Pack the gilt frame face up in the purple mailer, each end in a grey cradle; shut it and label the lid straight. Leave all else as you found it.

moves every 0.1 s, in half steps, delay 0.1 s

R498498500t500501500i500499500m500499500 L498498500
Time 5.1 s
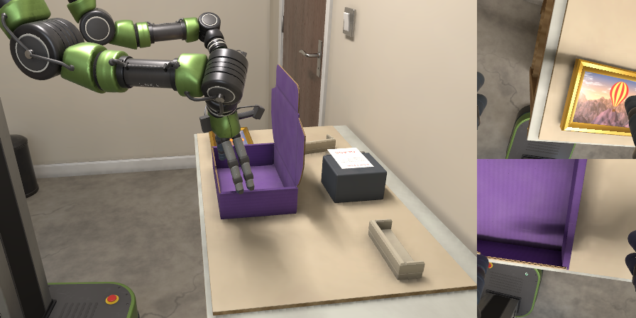C525 R498604456514599508534503406126t500425646i512574647m488574647e413539456 L495604589524596487524482405126t500575645i512426647m488426647e395547587

R498498498500502500500t500509500i500491500m500491500
R498496492500506502500t500512500i500488500m500488500
R500496484498512502500t500511500i500489500m500489500
R503494474498518504500t500510499i500490499m500490499
R503492466498524506500t500511500i500489500m500489500
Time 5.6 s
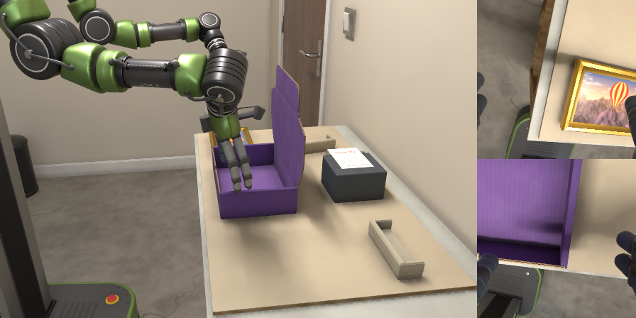C525 R498604455513599507529503404106t500438646i512561647m488561647e413539455 L495604589524596487524482405126t500575645i512426647m488426647e395547587

R505490460498526508500t500511500i500489500m500489500
R505490458496528508500t500512500i500488500m500488500
R505490458496528506500t500511500i500489500m500489500
R503490460496530506500t500511500i500489500m500489500
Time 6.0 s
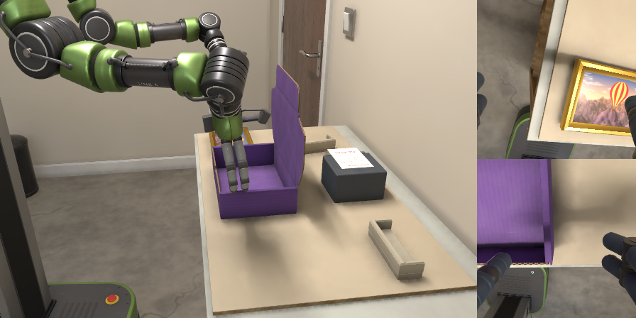C525 R500602448509600503514502401079t500451646i512547647m488547647e414538453 L495604588524596488524482405126t500575645i512426647m488426647e395547587

R503488458498530506500t500511500i500488500m500488500
R503488458498530508500t500512500i500488500m500488500
R503488458498528508500t500512500i500488500m500488500
R505490458496528508500t500512500i500488500m500488500
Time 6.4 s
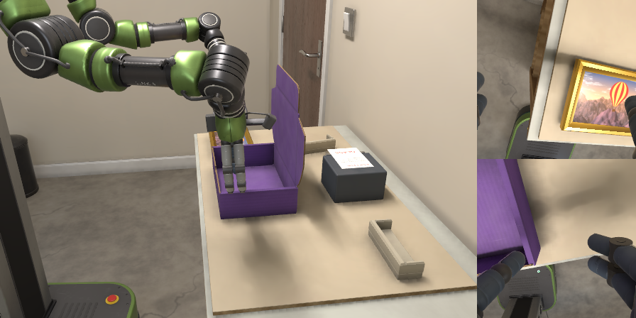C525 R500601440505600501496501400052t500465646i512534647m488534647e415536450 L495604588524596488524482405126t500575645i512426647m488426647e395547587

R505490460496528506500t500503499i500497499m500497499
R503490460496530506500t500511497i500491498m500491498
R503488460496530506500t500502500i500498500m500498500
R503488458496530506500t500510498i500492499m500492499
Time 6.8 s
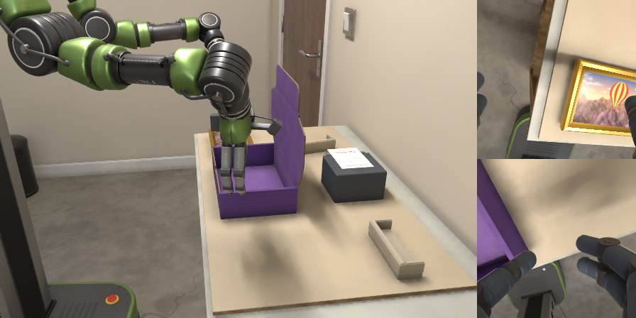C525 R501599433501600498478498402032t500476644i512524646m488524646e416535447 L496604588524596488524482405126t500575645i512426647m488426647e395547587

R503488460496528506500t500500501i500499501m500499501
R503490460498528508500t500506499i500495499m500495499
R503490460498528508500t500497502i500501501m500501501
R503488458498530506500t500498501
